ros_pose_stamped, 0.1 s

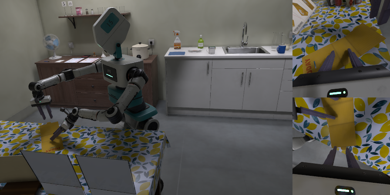R 579 -211 98, -14 -13 -98, 87 -48 -7, 39. L 594 -53 18, 62 -42 -66, -56 -83 0, 55. Base. Camera 833 1436 825, -52 -76 -38, -81 59 -6
right_pose: {position: {x: 0.5790, y: -0.2112, z: 0.0983}, orientation: {x: 0.855, y: 0.509, z: -0.095, w: 0.018}}
right_gripper: {position: 0.0386}
left_pose: {position: {x: 0.5944, y: -0.0532, z: 0.0183}, orientation: {x: 0.870, y: -0.267, z: 0.396, w: 0.121}}
left_gripper: {position: 0.0551}
base: {forward: 0.0000, left: 0.0000, turn_left: 0.000}

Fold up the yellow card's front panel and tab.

right_pose: {position: {x: 0.5747, y: -0.2199, z: 0.0913}, orientation: {x: 0.915, y: 0.395, z: -0.053, w: -0.067}}
right_gripper: {position: 0.0356}
left_pose: {position: {x: 0.5941, y: -0.0525, z: 0.0154}, orientation: {x: 0.872, y: -0.267, z: 0.393, w: 0.120}}
base: {forward: -0.0002, left: 0.0000, turn_left: 0.000}
